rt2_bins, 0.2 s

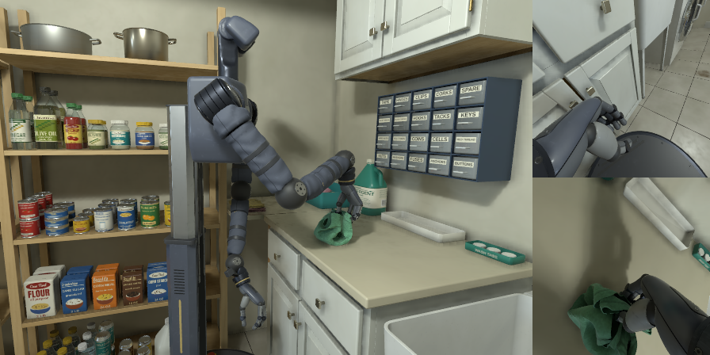R 460 49 983, -43 -19 -89, 81 36 -47, 5, tips 16 41 123, 21 61 125, 4 63 124, -12 59 122, -28 60 109. L 139 -68 612, -13 -35 -93, -98 18 7, 25, tips 15 -27 124, 21 -67 125, 4 -67 125, -12 -67 122, -28 -69 109. Base. Camera 288 -1078 1286, -9 99 -13, 100 10 1

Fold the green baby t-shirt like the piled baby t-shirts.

0 136 131 121 123 139 128 255 128 128 128 128 128 128 128 128 128 128 128 128 128 128 128 128 128 128 128 128 128 190 128 128 128 128 128 128 128 128 128 128 128 128 128 128 128 128 128 128
